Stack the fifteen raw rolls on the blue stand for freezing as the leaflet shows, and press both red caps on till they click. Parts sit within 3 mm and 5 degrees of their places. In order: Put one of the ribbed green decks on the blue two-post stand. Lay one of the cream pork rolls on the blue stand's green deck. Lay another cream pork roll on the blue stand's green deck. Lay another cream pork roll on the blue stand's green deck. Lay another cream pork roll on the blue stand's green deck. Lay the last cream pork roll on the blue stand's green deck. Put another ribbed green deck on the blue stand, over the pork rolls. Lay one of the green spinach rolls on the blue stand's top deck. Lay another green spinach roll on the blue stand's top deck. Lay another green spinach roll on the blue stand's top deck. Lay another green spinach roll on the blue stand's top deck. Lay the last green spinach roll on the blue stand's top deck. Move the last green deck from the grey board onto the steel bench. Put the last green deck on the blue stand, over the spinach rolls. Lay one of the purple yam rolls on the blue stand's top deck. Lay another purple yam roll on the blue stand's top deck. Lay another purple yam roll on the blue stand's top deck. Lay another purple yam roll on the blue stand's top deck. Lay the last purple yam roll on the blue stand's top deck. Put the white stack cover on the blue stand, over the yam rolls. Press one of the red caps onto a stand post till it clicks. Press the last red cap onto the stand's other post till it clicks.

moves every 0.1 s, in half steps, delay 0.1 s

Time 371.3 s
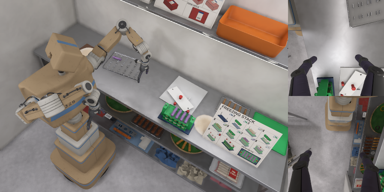C551 R448795436500600500553500585126t500426646i500574647e411709396 L523812551500600500553500585104t500560646i500440647e482721577

B447514500
B453513499
B460511499
B467509500
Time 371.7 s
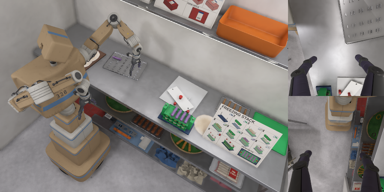C551 R433795452500600500553500585126t500426646i500574647e395709413 L508811567500600500553500585104t500560646i500440647e467721594

B475507500
B484504500
B492502500
hold
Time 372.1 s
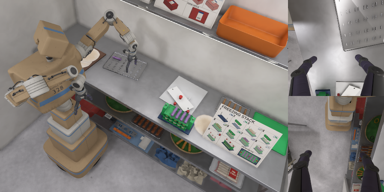C551 R426795460500600500553500585126t500426646i500574647e388709421 L501811574500600500553500585104t500560646i500440647e459721602

hold
hold
hold
hold
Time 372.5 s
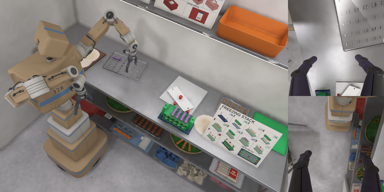C551 R427795459500600500553500585126t500426646i500574647e387709422 L501812574500600500553500585104t500560646i500440647e458721603

hold
hold
L488498516500488500500
L478500538500476500500
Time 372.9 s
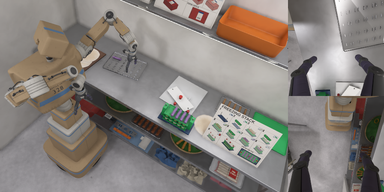C551 R426795459500600500553500585126t500426646i500574647e387709422 L501812575500600500552500585104t500560646i500440647e458721603

L463504564500462500500
L453508581500448500500e449510549
L447510592503440499500e437502545
L446508598503436499500e433500540
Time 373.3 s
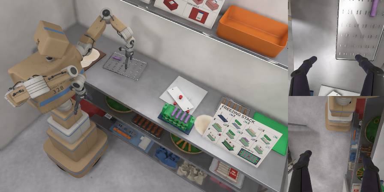C551 R426795460500600500553500585126t500426646i500574647e387709422 L494813589500600499523501597104t500560646i500440647e450724613

L444510597502436501500
L445510600502436501500
L444510602502434501500
L443510599502436501500
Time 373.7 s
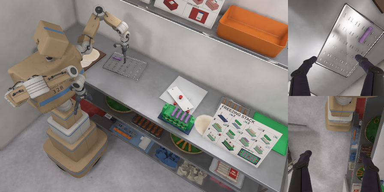C551 R426795460500600500553500585126t500426646i500574647e387709422 L483816610501600500476501597104t500560646i500440647e435724621

L445512595502438501500
L447520596502436501500
L450536591502434501500
L456552581502436501500
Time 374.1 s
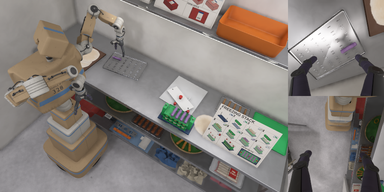C551 R426795460500600500553500585126t500426646i500574647e387709422 L472820631500600500434500576104t500560646i500440647e423725624

L468566555502442501500
L482570531503452499500
L488558516503464499500
L492536509501476498500
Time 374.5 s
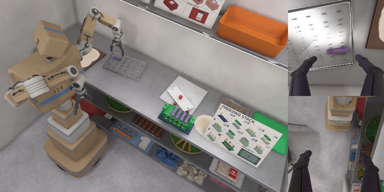C551 R426795460500600500553500585126t500426646i500574647e387709421 L466835642500600500410500544104t500560646i500440647e422733628

L496518502
L498510499
L497504498
L497502498500500500500
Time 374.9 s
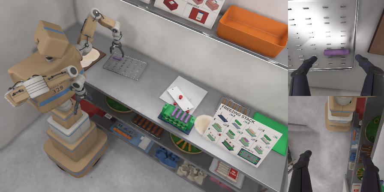C551 R426795460500600500553500585126t500426646i500574647e387709421 L466839643500600500407500537104t500560646i500440647e422737630

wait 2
L497496501
hold
L496498500t500496500i500505500
L496510500i500505501
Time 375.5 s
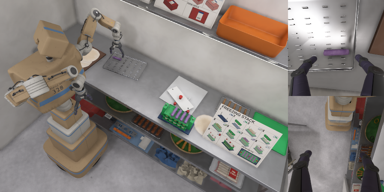C551 R426795460500600500553500585126t500426646i500574647e387709422 L466840643500600500407500537104t500560646i500440647e423737630

L497524501t500496500i500504500
L498532499i500504501
L498530499i500501499
L498524499t500499500i500504500
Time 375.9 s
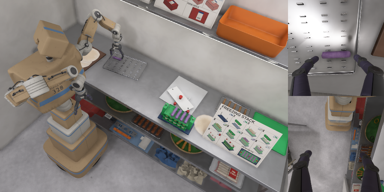C551 R426795460500600500553500585126t500426646i500574647e387709422 L466846643500600500407500537094t500556646i500445647e424739630

L496518500t500501500i500499499
Lt500501500
Lt500501500i500498500
L498496499t500499500
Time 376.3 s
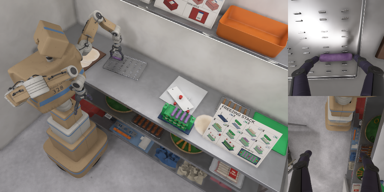C551 R426795460500600500553500585126t500426646i500574647e387709421 L466849643500600500407500537095t500556646i500445646e426742631

Lt500499500
Lt500494500i500505500
hold
Li500505500
Li500505500
Lt500502500i500503500
Lt500498500i500508500
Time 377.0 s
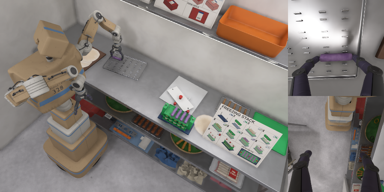C551 R426795460500600500553500585126t500426646i500574647e387709422 L466849643500600500407500537086t500551646i500449647e426742631

L497496498t500496500i500508500
L497484498t500492500i500509500
L498466499
L497442501502510501500t500492500i500509500
